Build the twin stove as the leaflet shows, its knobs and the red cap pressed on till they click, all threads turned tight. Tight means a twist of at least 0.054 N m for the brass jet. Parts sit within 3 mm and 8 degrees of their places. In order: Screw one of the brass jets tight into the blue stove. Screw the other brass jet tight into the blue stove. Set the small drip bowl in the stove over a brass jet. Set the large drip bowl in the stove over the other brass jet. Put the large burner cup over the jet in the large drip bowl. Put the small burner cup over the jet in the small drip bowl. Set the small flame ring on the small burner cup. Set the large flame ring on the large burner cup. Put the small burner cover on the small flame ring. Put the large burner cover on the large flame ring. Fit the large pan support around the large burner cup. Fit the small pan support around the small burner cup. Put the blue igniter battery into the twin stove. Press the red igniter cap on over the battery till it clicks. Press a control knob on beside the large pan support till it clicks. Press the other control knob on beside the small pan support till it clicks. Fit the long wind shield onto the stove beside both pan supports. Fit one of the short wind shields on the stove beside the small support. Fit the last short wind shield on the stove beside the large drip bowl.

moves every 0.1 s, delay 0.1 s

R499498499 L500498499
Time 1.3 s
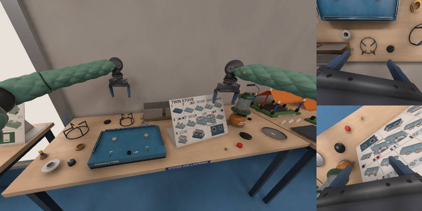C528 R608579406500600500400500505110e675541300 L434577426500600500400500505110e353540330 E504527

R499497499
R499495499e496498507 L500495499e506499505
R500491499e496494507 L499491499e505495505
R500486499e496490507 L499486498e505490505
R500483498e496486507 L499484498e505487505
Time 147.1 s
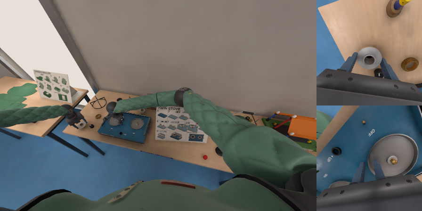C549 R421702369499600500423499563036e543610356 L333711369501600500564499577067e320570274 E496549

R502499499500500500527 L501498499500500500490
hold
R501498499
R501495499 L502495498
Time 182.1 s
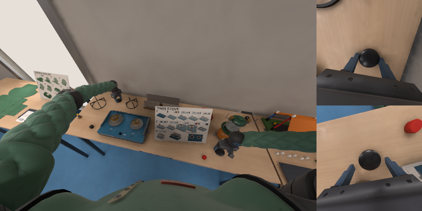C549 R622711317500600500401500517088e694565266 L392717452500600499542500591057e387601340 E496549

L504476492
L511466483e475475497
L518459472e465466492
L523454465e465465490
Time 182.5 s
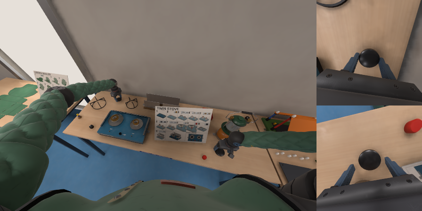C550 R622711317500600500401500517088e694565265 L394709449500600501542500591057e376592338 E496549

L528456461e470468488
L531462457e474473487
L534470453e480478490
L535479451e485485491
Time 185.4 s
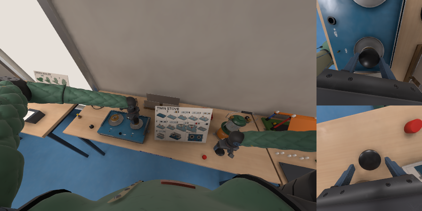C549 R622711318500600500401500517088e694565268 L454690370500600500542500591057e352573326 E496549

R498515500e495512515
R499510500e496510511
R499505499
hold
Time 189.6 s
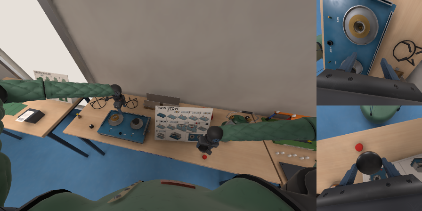C549 R580695318500600500401500517071e686575288 L424680391500600499511501599070e341566316 E496549

R434482504e460521562 L444500538501483500500
R433483506e454521563 L444503538501483500500
R433483507e450520561 L444505538500484501500
R433484509e444518560 L443507538500484501500
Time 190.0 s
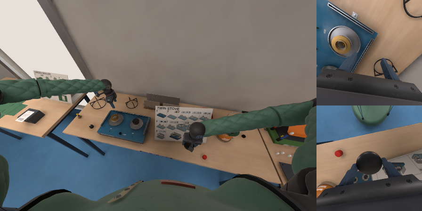C549 R550688320500600500401500517071e666585319 L397682409500600499484501599070e339567313 E496549

R435485511e444515555 L445507538501484500500
R436485512e442512551 L446508538501484500500
R437484512 L447509537501484500500
R437484514 L447510537500483501500
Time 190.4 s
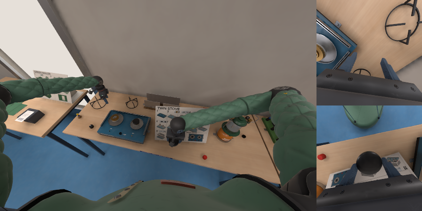C550 R523682325500600500401500517071e643591339 L375686425501600500462501593070e344571315 E496549

R437485516 L447513537500484501500
R437486518 L451515535501485501500e539531530
R439488520 L457517531501487501500e547533534
R439492521 L470516522501490501500
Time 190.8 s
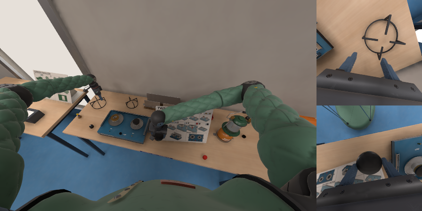C550 R497676332500600500401501517071e617594353 L354693440501600499443501582070e355581324 E496549

R439496522 L486515511501495501500
R438499523 L495509502501498501500
R439501524 L500502499
R439502526
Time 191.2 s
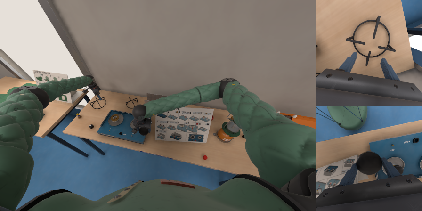C550 R471676341500600499401501517071e593596360 L349698442501600500439501579070e361586327 E496549

R441503528
R443504530
R443504532
R443504533
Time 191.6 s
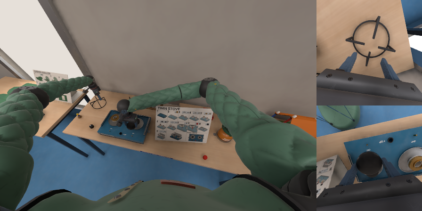C550 R446678354500600499401501517071e569598362 L350698443501600500439500579070e361586327 E496549

R445505533
R444506535
R445508536
R450511535
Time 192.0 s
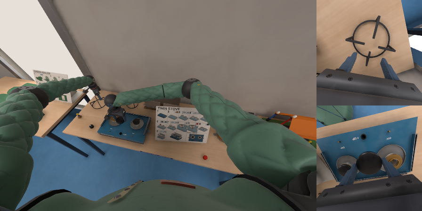C550 R425681366501600499401501517071e552598361 L350698442501600500439500579070e361586327 E496549

R457514531
R470516523
R486516513
R497511506
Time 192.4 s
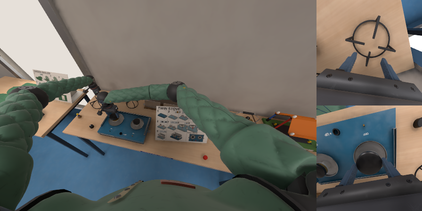C550 R409688377500600499401500517071e531601356 L351698442501600500439500579070e362586327 E496549

R502504501
R502499500501500500500
hold
R501498499 L501497498500500500460
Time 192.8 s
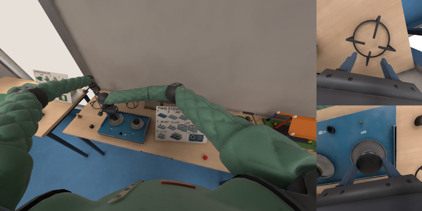C550 R408690378500600500401500517071e530601356 L351698442501600500439500579070e361585327 E496549

L502502498500500500460
L503508498500500500460
L503510498500500501477
L502507498
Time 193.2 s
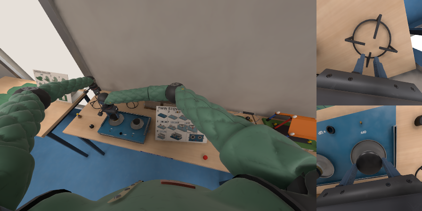C550 R409690378500600500401500517071e530601356 L351701442501600500439501579021e363587327 E496549

hold
L501498498
hold
hold
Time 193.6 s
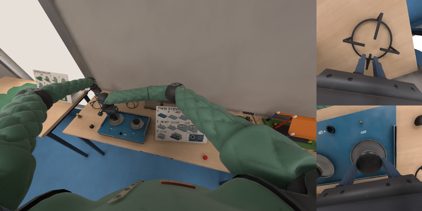C550 R409690378500600500401500517071e530601356 L351703442500600500439500579022e364589327 E496549

hold
R501499500
R502500500
R503501500
R503500501
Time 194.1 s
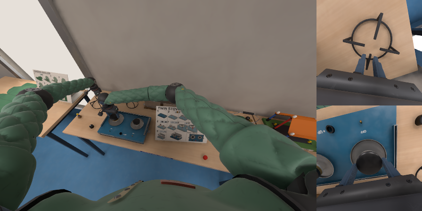C550 R409691378500600500401500517071e530602356 L351703442500600500439500579022e364589328 E496549

R502501501499500501500
R501501499
R501503498500500500500
R501502498
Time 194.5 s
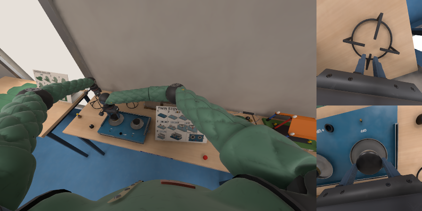C550 R409692379499600499401500517071e530602355 L351703442500600500439500579022e364589328 E496549

R501503499
R501502499
R502498499 L503495497
hold
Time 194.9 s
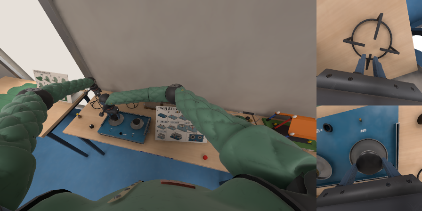C550 R409693379500600500401500517071e530603355 L351703442500600500439500579022e364589328 E496549

R501498499
hold
hold
hold
R501498499500500500513 L501496498500500500478
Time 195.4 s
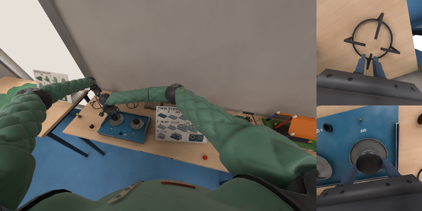C550 R409693379500600500401500517071e530603355 L352702442500600500439500579022e363589327 E496549

hold
hold
L502497498
hold
R501496499 L502492497
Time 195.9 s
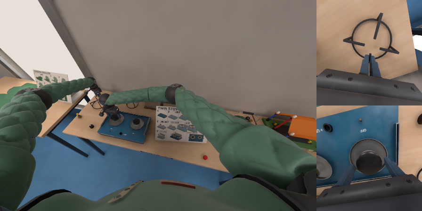C550 R409693379500600499401500517084e530603355 L352702442501600500439500579005e363589327 E496549

R502491499 L503485496
R507482496 L510473491
R515473493 L521464481
R529468487 L531456471500501500500e475473486
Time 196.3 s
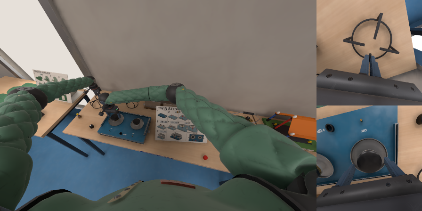C550 R411689377500600499401500517084e534600357 L355696439500600500439500579005e355581321 E496549

R544471481 L537455466500502500500e476472483
R555475477 L542456463e480476486
R560478476 L545459461499502500500e483478485
R560481476 L545463460499502500500e486481487
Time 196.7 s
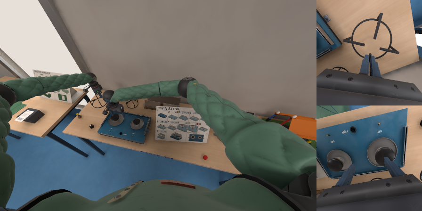C550 R429677371499600500401499517084e556594363 L370679426500600501440499580005e342567312 E496549

R559482476 L545468459499502500500
R559484475 L546472456
R560483474 L548475455500502500500
R560485473 L550484454500502500500e496494495
